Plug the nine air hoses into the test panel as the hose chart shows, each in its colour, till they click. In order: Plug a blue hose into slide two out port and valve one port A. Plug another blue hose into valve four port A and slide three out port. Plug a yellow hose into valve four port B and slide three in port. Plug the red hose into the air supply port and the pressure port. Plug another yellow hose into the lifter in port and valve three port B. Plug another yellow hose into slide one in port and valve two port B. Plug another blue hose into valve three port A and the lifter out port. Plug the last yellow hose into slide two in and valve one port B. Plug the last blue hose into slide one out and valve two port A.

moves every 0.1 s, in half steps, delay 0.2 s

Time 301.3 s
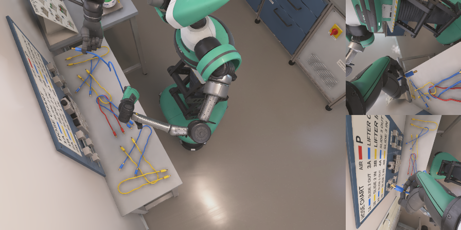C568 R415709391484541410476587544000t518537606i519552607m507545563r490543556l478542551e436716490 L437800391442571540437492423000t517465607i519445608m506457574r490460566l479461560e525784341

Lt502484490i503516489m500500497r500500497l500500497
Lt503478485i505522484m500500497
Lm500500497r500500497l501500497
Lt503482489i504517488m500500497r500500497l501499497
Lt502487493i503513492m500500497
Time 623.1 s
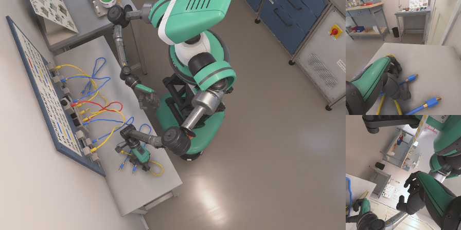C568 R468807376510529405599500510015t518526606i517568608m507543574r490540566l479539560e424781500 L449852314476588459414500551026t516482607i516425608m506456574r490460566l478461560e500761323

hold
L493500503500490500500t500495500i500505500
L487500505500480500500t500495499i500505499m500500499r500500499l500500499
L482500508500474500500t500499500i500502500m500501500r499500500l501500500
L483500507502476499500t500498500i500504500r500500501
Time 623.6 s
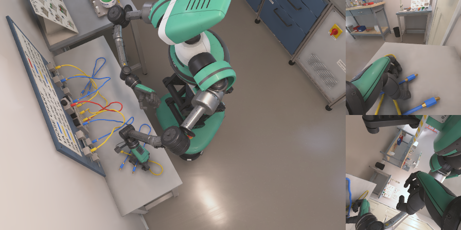C568 R468807376510529405599500510015t518526606i517568608m507543574r490540566l479539560e424781500 L448852314479588457410500543020t516478606i517429607m506456574r490460566l478461559e498762325

L488500507500484500500i500504500r500500501
L497500503500494500500t501497500i501505500
Lt501496500m500499500
Li501504501
Lt500497500i500503500
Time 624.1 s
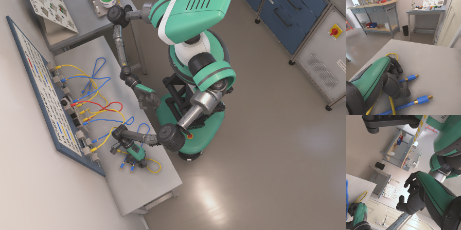C568 R468807376510529405599500510015t518526606i517568608m507543574r490540566l479539560e424781500 L446853315483588455406500535015t517475607i518433607m506457574r490460566l479461560e495764328

Lt500497500
L500500500t500497500
Lt500499499i500504499m500500499r500500499l500500499
Li500501500m500501500l499500500
Lt500498499i500502499l500500499
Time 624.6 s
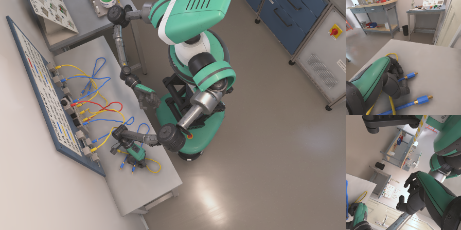C568 R468807376510529405599500510015t518526606i517568608m507543574r490540566l479539560e424781500 L446853315483588455406500535009t517471607i518437608m506456574r490460566l479461560e495764328

Lt501499500i500499500m500500501l500500501
Lr500500501l501500500
Lt500500501
hold
hold
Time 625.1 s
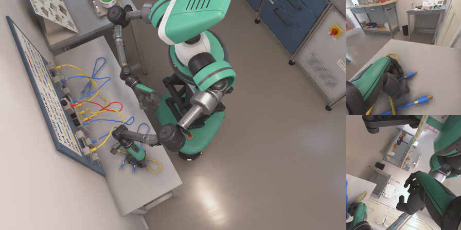C568 R468807376510529405599500510015t518526606i517568608m507543574r490540566l479539560e424781500 L446853315483588456406500535008t518470606i518437607m506457575r490460566l479461560e495764328

hold
L497500499t500499500
L493500499t500497500i500502501
Lt500495500i500504501
Li500505500r500500499
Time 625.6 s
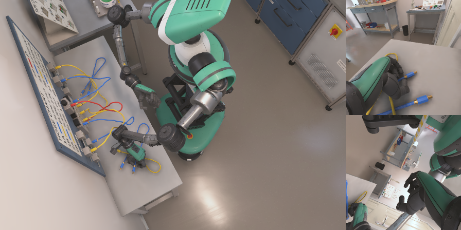C568 R468807376510529405599500510015t518526606i517568608m507543574r490540566l479539560e424781500 L445853315483588455406500535007t517469607i518437608m506457575r490460567l479461560e494764328

Li501506500
Li501506500
Lt500498500i501505500
Li500501499
Lt500497499
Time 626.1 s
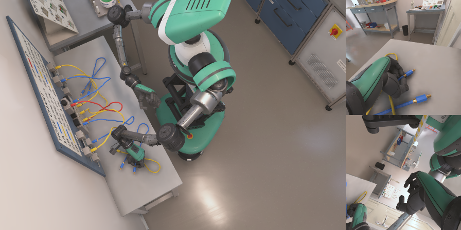C568 R468807376510529405599500510015t518526606i517568608m507543574r490540566l479539560e424781500 L445853315483588455406500535000t517465607i519444609m506457575r490460566l479461559e494764328

Lt501496499
Lt500496499
Lt500495500
Lt500500499
Lt502492495i502509495m500500498r500500498l500500499
Lt503484489i504517489m500500497r500500497l500500497
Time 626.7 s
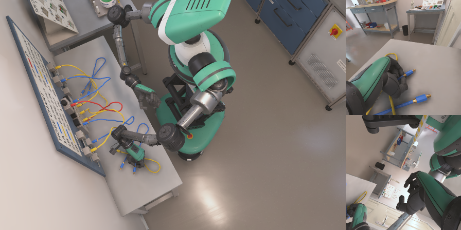C568 R468807376510529405599500510015t518526606i517568608m507543574r490540566l479539560e424781500 L445853315483588455406500535000t517462607i518443609m506457575r490460566l479461559e494764328

Lt504478485i505521485m500500497r500500497
Lt503482489i503517489m500500497r500500497l501500497
Lt503485491i503514491m500500497r500500497
Lt503489495i502510494m500500497l501499498
Lt502492497i501508496m500500497r500500497l500500498
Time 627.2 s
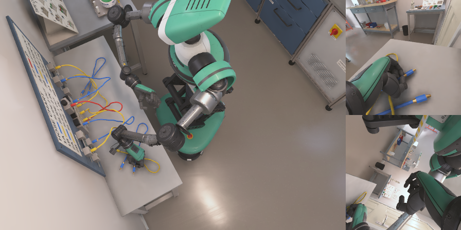C568 R468807376510529405599500510015t518526606i517568608m507543574r490540566l479539560e424781500 L445853315483588455406500535000t517460604i519447607m506456571r490460563l479461556e494764328

Lt502491496m500500497l500500498
Lm500500497r500500497l500500498
Lm500500497l500499498
Li502509494m500500497r500499497l500499498
Lm500500497
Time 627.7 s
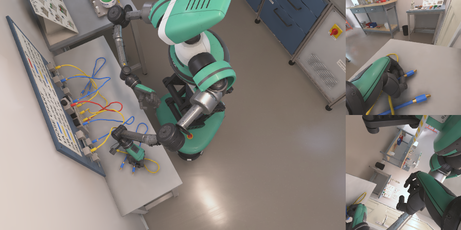C568 R468807376510529405599500510015t518526606i517568608m507543574r490540566l479539560e424781500 L445853315483588455406500535000t516460605i519447607m506456566r490460559l479460553e494764328

Lm500499498l500499499
Lr500499499
hold
Lr499499499
L510486502r499499499
L528464506
L546442511501504502500
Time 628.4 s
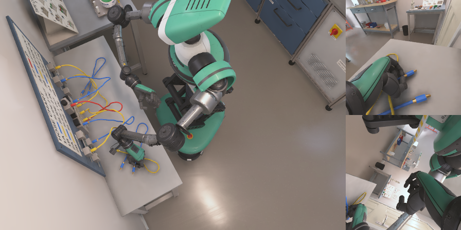C568 R468807376510529405599500510015t518526606i517568608m507543574r490540566l479539560e424781500 L446852315483588455406500535000t517460605i519447607m506455563r490458556l478459551e495764328

L557430522499514509500t502489495i502510494
L545422531499522513500t503487493i503512492
L520414533498526516500t503485491i503514490e551440472
L495410530498528516500t504483490i504516489e539440484
L486408529501530517500t504481488i504518487e539448488
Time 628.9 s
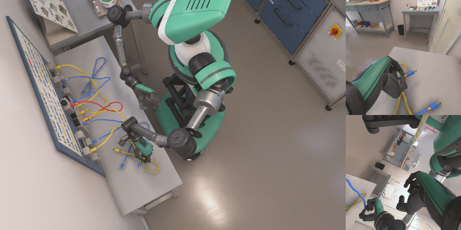C568 R468807376510529405599500510015t518526606i517568608m507543574r490540566l479539560e424781500 L455834321470586458412492547000t517460605i519447607m506455563r490457556l478458551e508751318

R492486501 L484408528502528516500t504480486i504519485
R477462501 L485408528503528518500t504483489i504516488m500500499r500499499
R460436497 L485410528503528518500t503487493i503513492l500499499
R447414492 L484410528503528518500t502491496i502509495
R447402481 L484408528505528517500
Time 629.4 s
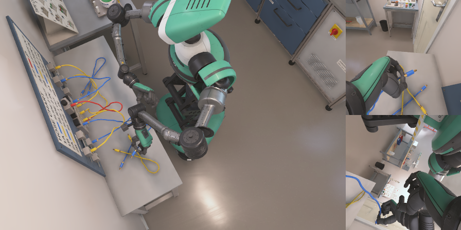C568 R462798376510529405599500510015t518526606i517568608m507543574r490540566l479539560e423777500 L450809329446579472431477569000t517460605i519447607m506455562r490457555l478458550e519740315

R455402469 L484408528507528517500
R470418463 L485408526507528517500t502489494i502511493
R480438467 L486406523509526516500t503487492i503513491l500501501e551476498
R486460477 L489402520509526516500t503488493i502512492
L492396516510526513500t502490495i501510494
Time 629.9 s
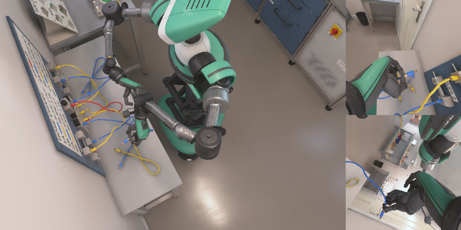C568 R453779369510529405599500510015t518526606i517568608m507543574r490540566l479539560e419768494 L445788336432572489451466580000t517460606i520447608m506455562r490457555l478458550e531734314

L492390512510524513500
L493388509510524513500t503488493i502512492
L496386506512524513500t503486491i502514491m500500501
L497384503511524511500t503483489i502516489e535488505
L498382501513522510500t504482488i504517488e526484506
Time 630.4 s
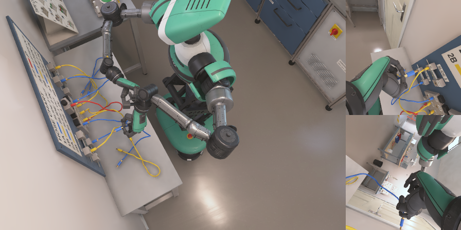C568 R452777368510529405599500510015t518526606i517568608m507543574r490540566l479539560e419768492 L443760340424564510473454585000t517460606i519447608m506455562r490457555l477458551e543732314

R500498500 L498382501513522510500t504480486i504519486e518482508
L496382502513522510500t505479485i505520485
L496382502512522508500
L498382501512522508500
L499382503514522507500
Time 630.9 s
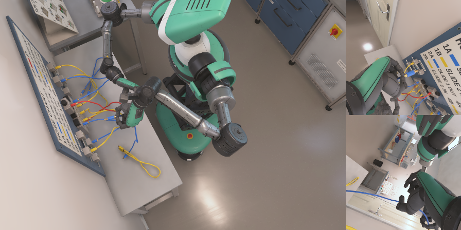C568 R452777368510529405599500510015t518526606i517568608m507543574r490540566l479539560e419768492 L443730341423556531493444583000t517459605i519447607m506455563r490457555l477458551e546727316

L499382503514522507500e481466517
L497382503514522507500e476460521
L496382502514522507500
L496382502515520505500
L498394501514518503500
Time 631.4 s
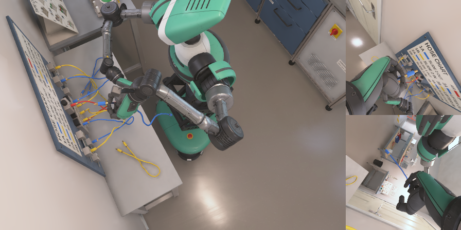C568 R452777368510529405599500510015t518526606i517568608m507543574r490540566l479539560e419768492 L442700342428546552512435575000t517459605i519447607m506455563r490457555l477458551e541718320

L499414503512514502500
L498442501507510501500
L498472501
hold
hold
